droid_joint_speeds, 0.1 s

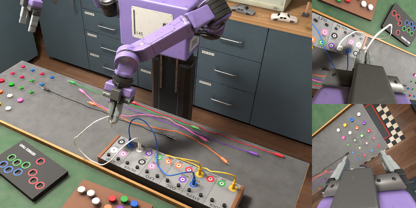R joints 66 117 138 127 66 103 -170, 354 -480 256, 39 -19 -90, -43 -90 0, 94. L joints 131 20 42 85 -45 -57 72, 625 125 167, 41 -8 -91, 15 -98 15, 10. Torso joints 727. Base. Camera 1394 691 972, -70 -37 -62, -46 89 0

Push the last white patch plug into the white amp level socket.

[0.00, 0.00, 0.00, 0.00, 0.00, 0.00, 0.00, 0.00, -0.01, -0.21, -0.43, 0.37, -1.22, 0.87, 0.40, 1.00, 0.000, 0.000, 0.000, 0.00]
